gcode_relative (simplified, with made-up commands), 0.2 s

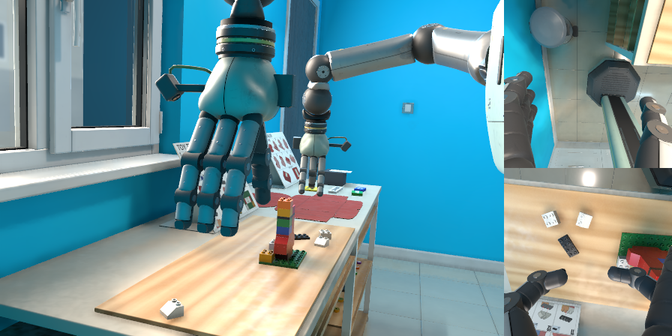R 504 -493 181, 1 -9 -100, -21 97 -9, 45, tips 0 -32 129, 23 98 133, 0 30 130, -23 102 129. L 395 289 279, 0 0 -100, 0 -100 0, 126, tips 0 76 145, 23 -74 147, 0 -74 147, -23 -74 147. Base. Camera 214 725 373, 36 -93 -12, -93 -36 5

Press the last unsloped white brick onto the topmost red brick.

T1 G91 G1 X-3.6 Y-20.9 Z-11.7 A0.3 B0.7 C15.8 S44.3
